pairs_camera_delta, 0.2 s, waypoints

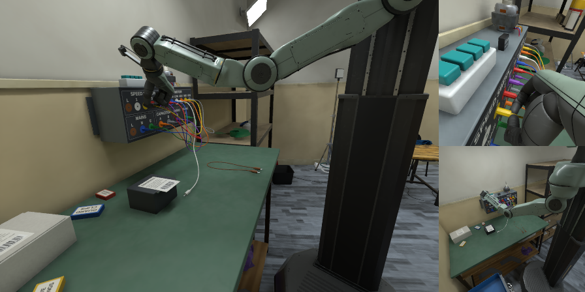R -268 -147 779, -39 83 39, 42 -22 88, 0, tips 21 48 128, 25 66 130, 8 55 75, -14 52 67. Base. Camera 1173, -3 -96 -28

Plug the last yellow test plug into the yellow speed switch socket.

position x=-6 y=+2 z=+3 rotation rx=-0.4 ry=-0.5 rz=-0.5 thumb thumb_x=+5 thumb_y=+23 thumb_z=-14 index index_x=+5 index_y=-22 index_z=-14 middle middle_x=+0 middle_y=+0 middle_z=-1 ring ring_x=+0 ring_y=+1 ring_z=-1
